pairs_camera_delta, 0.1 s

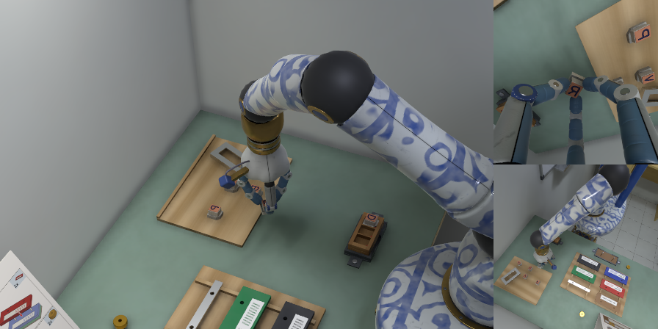R 40 69 1574, 6 71 71, -16 -69 71, 20, tips 0 -18 147, 16 10 147, -15 9 147. Base. Camera 1247, -5 -71 -71

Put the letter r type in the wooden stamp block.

position x=+52 y=+3 z=-10 rotation rx=+1.5 ry=+8.8 rz=+6.0 grip=-15 thumb thumb_x=+0 thumb_y=+3 thumb_z=-1 index index_x=-5 index_y=-3 index_z=-2 middle middle_x=+3 middle_y=-2 middle_z=-1 | base forward=+0 left=+0 turn_left=+0.0
